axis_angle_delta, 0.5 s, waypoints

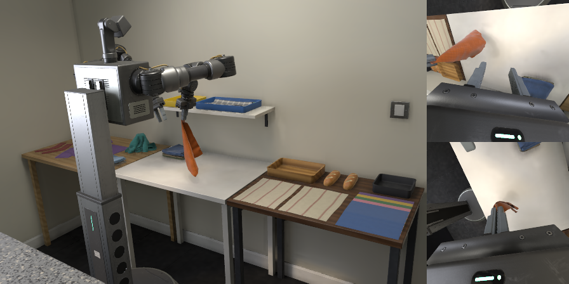R 447 -61 1164, 4 33 -94, 99 -11 1, 2. L 440 111 1139, 4 -37 -93, 16 92 -36, 50. Base. Camera -1066 -1552 1645, 73 62 -29, 63 -77 -6

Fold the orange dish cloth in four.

right position: 0.0 0.2 1.2; rotation: -0.93 0.06 0.37 6.4; gripper: 0.0
left position: -0.3 1.5 -1.2; rotation: -0.43 0.36 0.82 17.2
base: 0.0 0.0 0.0
